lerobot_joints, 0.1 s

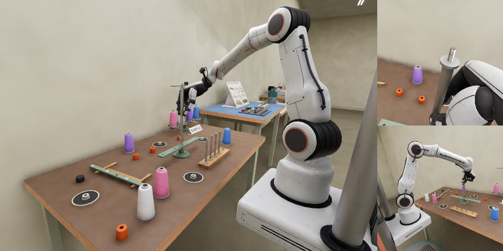R joints 26 17 97 34 57 -62, 674 -113 252, 1 41 -91, 100 0 1, 2, tips 22 51 177, 22 84 178, 9 64 89, -14 61 79, -31 59 72. Torso joints 438. Base. Camera -11 640 458, 62 -74 -27, -76 -65 3
{"j1.pos": 26.5, "j2.pos": 17.4, "j3.pos": 96.8, "j4.pos": 33.7, "j5.pos": 56.9, "j6.pos": -61.6, "grip.pos": 2, "thumb_x.pos": 21.7, "thumb_y.pos": 50.6, "thumb_z.pos": 176.6, "index_x.pos": 22.4, "index_y.pos": 83.8, "index_z.pos": 178.1, "middle_x.pos": 9.5, "middle_y.pos": 64.3, "middle_z.pos": 89.2, "ring_x.pos": -14.1, "ring_y.pos": 60.8, "ring_z.pos": 79.2, "little_x.pos": -31.4, "little_y.pos": 59.4, "little_z.pos": 72.1, "t1.pos": 437.5, "forward.pos": 0.0, "left.pos": 0.0, "turn_left.pos": 0.0}

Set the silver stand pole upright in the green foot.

{"j1.pos": 26.5, "j2.pos": 17.7, "j3.pos": 97.2, "j4.pos": 34.4, "j5.pos": 56.4, "j6.pos": -62.1, "grip.pos": 0, "thumb_x.pos": 24.8, "thumb_y.pos": 68.5, "thumb_z.pos": 171.1, "index_x.pos": 25.4, "index_y.pos": 66.5, "index_z.pos": 172.0, "middle_x.pos": 9.4, "middle_y.pos": 64.0, "middle_z.pos": 89.2, "ring_x.pos": -14.2, "ring_y.pos": 60.7, "ring_z.pos": 79.5, "little_x.pos": -30.9, "little_y.pos": 59.4, "little_z.pos": 72.1, "t1.pos": 437.7, "forward.pos": 0.0, "left.pos": -0.1, "turn_left.pos": 0.0}
